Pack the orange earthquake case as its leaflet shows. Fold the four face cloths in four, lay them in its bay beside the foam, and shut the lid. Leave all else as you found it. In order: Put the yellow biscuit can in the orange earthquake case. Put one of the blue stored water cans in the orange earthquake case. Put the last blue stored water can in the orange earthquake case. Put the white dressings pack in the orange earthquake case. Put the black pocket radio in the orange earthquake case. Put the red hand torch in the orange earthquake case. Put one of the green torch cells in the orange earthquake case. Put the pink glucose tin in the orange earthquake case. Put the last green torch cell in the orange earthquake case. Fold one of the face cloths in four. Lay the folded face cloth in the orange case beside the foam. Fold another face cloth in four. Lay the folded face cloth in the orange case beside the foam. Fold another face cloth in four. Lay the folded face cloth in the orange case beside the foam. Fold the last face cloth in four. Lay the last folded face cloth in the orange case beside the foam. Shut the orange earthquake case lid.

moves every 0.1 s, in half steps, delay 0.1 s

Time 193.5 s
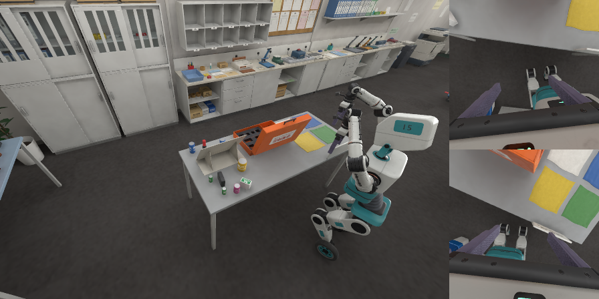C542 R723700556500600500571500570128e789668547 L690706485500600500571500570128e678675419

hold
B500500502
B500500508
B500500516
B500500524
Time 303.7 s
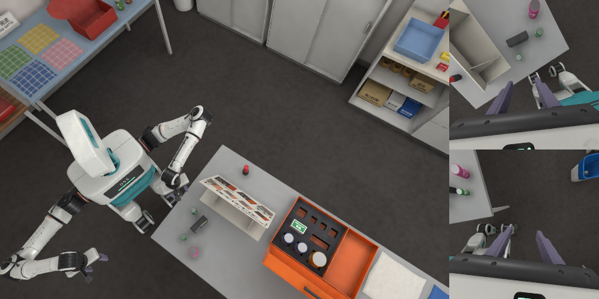C566 R351841262499600500420500440065e283804256 L436851347500600500413500450058e467775416

B507501538
B506500532
L498500498 B505500526
B504500519
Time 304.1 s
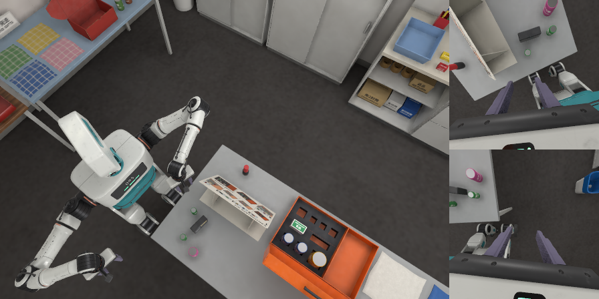C566 R367841261500600500428500430065e300804247 L441851356500600500420500440058e464775427

B502500512
R498500500 B501500506
hold
hold
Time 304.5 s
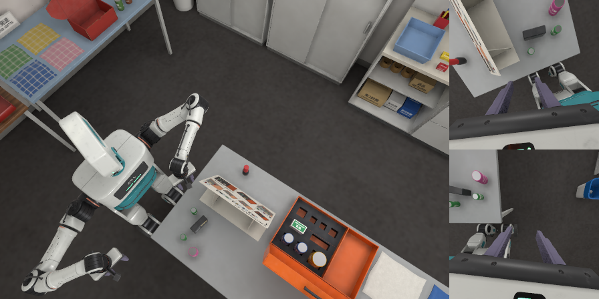C566 R373841261500600500431500427065e307804244 L443851358500600500422500437058e462775430

R500500500500502500500
hold
hold
R516506511500500500540 L500500502
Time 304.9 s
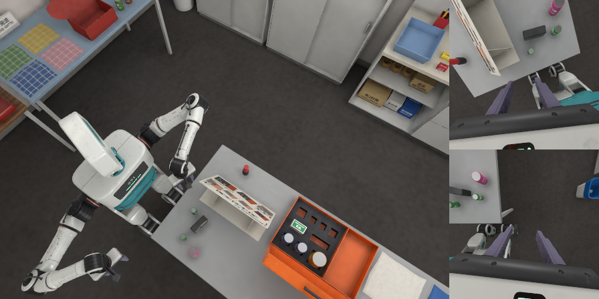C566 R373841261500600500430500428065e306804244 L443851358500600500422500437058e462775430

R534514524500500500540 L499500506
R553520536500500500540 L500498510500498500500
R564524543500500500540 L500498512
R569526546500500500540 L498498512500498500500
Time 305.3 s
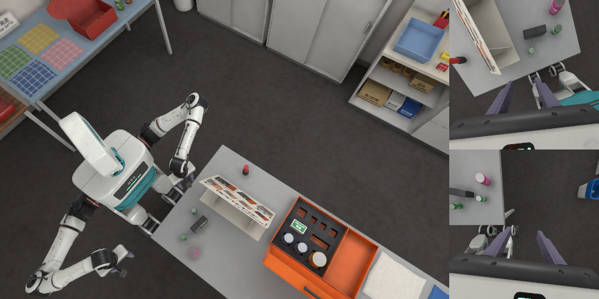C566 R379844265500600500430500428080e313803243 L443851359500600500423500437058e462775432

R569526546500502498521e573484498 L500498512500498500500
R569526546e573486502 L500498512500498500500
R569524546e578488507 L498498512500498500500
R571526547e580494510 L498498512
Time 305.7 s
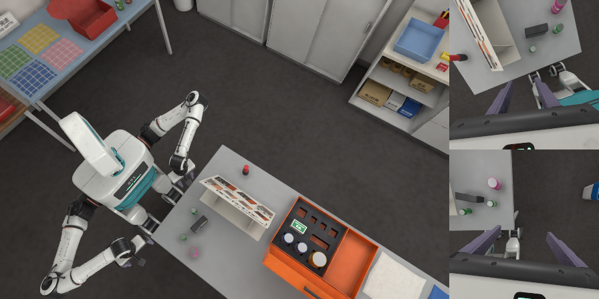C566 R395850275499600500430499429122e330799242 L442851362500600500424500435058e462775435

R569526548e579498514 L500498512500498500500
R569526548e580498520 L500498514
R569526546e577498523 L498498514502498500500
R569526546e574500527 L498498512
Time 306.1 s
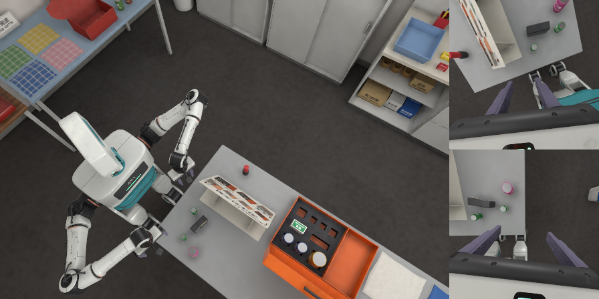C566 R410855286499600500430499429122e349798245 L442850365500600500424500435058e461776438

R569526546 L500500510500496502500
R569526546500502498500 L500500512
R569526546 L498498514500498500500
R567528546 L498496512
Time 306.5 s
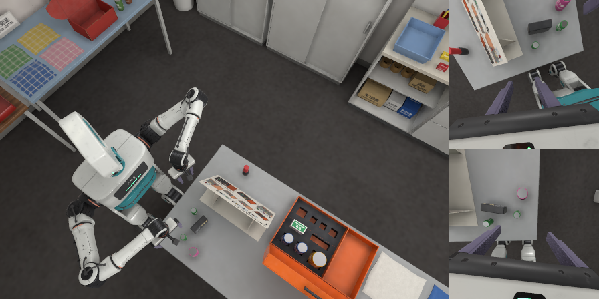C566 R426861296499600500429499429122e366799252 L442850367500600500426500433058e461777440

R565534544 L498498512500498500500
R560544541 L498498512
R552552537 L500498512500498500500
R547560533 L500498512
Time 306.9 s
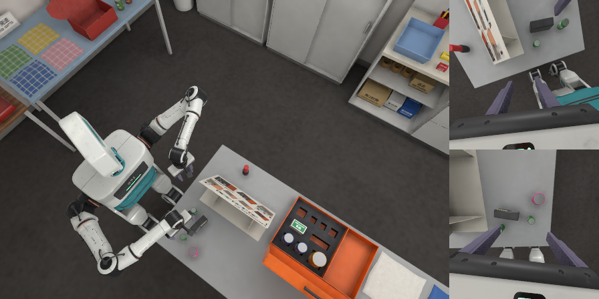C566 R440869305499600500429499430122e380803261 L442849370500600500427500432058e460778443

R546564530 L498498512500498500500
R540564529 L498498510
R534556526 L500498510500498500500
R529544519 L499498508
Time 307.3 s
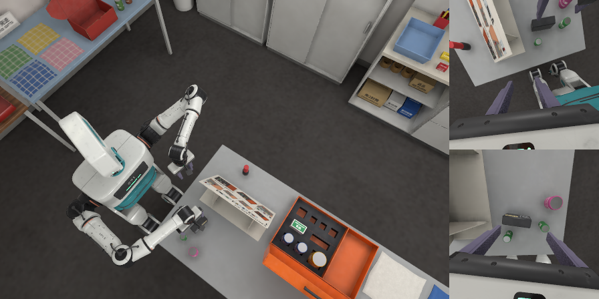C566 R450882312499600500429499430122e389810269 L441849373500600500428500431058e460779446

R522532514 L499500506
R511518508
R504506503
hold
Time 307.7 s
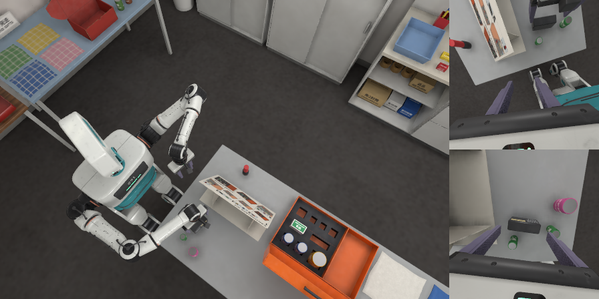C566 R454890315500600500429499430122e393814274 L441849374500600500428500431058e459780447

hold
R500512500
R500526500
R500538500
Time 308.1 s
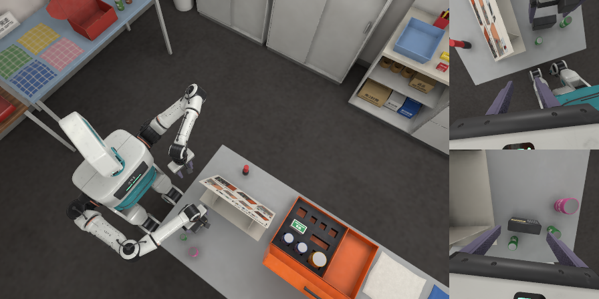C566 R454892316500600500429500430122e393815274 L441849374500600500428500431058e459780447

R500546498
R500552500
R500550500
R500540500500502500500
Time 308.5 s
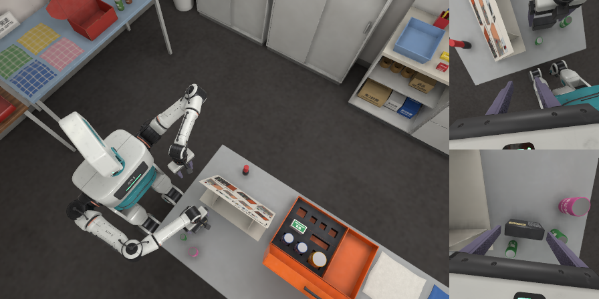C566 R454902316500600500429500429122e393820275 L441849374500600500428500431058e459780447

R502526500
R500514500
hold
hold
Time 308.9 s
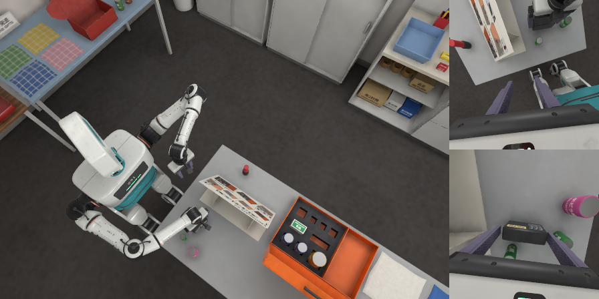C566 R454907316500600500429500430122e393824275 L441849374500600500428500431058e459780447

hold
R500500498500500500460
R500500500500500500460
R500500500500500500460
hold
R502500500500500500460
